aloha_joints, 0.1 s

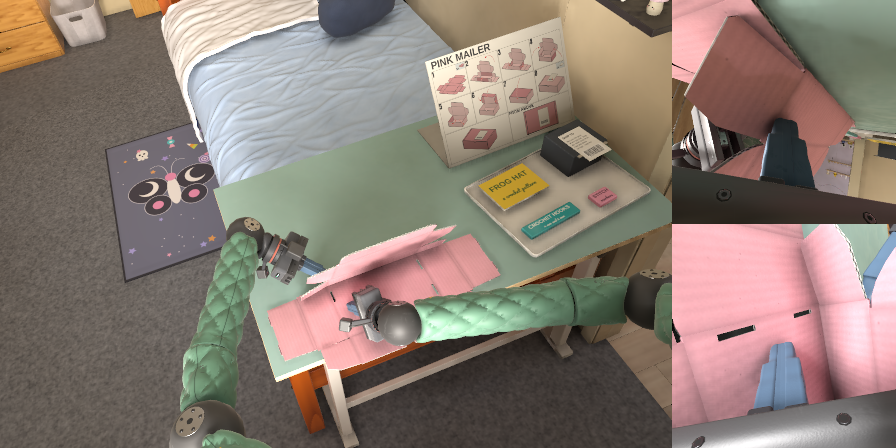R joints 54 19 -78 100 10 -69 -13, 813 139 17, 75 23 -62, 64 1 77, 0. L joints 68 30 -76 55 131 -96 75, 890 170 62, -51 -70 -50, 80 -59 1, 0. Torso joints 753. Base. Camera 122 327 1129, 64 -16 -75, -36 -93 -10
[1.186, 0.521, -1.328, 0.954, 2.282, -1.672, 1.311, 0.00, 0.947, 0.336, -1.369, 1.742, 0.181, -1.199, -0.235, 0.00, 0.753, 0.000, 0.000, 0.000]

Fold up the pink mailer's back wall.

[1.183, 0.550, -1.338, 1.023, 2.253, -1.637, 1.334, 0.00, 0.942, 0.333, -1.371, 1.723, 0.197, -1.190, -0.239, 0.00, 0.752, 0.000, 0.000, 0.000]
